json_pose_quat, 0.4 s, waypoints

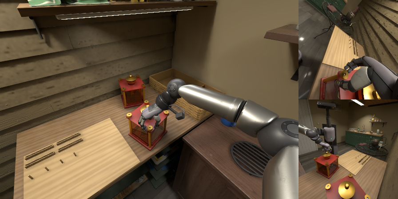R 513 -17 157, -1 -2 -100, -5 100 -2, 31, tips 12 18 104, 20 61 105, 5 61 105, -9 34 55. Base. Camera 138 -4 593, 79 -2 -61, -2 -100 0
{"arm": {"position": [0.513, -0.017, 0.157], "rotation": [0.004, 0.025, -1.000, 0.008], "gripper": 0.031, "thumb": [0.012, 0.018, 0.104], "index": [0.020, 0.061, 0.105], "middle": [0.005, 0.061, 0.105], "ring": [-0.009, 0.034, 0.055]}, "base": [0.000, 0.000, 0.000]}

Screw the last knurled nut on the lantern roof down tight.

{"arm": {"position": [0.513, -0.015, 0.157], "rotation": [0.001, 0.435, -0.901, 0.002], "gripper": 0.022, "thumb": [0.012, 0.023, 0.104], "index": [0.020, 0.056, 0.105], "middle": [0.005, 0.057, 0.105], "ring": [-0.009, 0.034, 0.054]}}
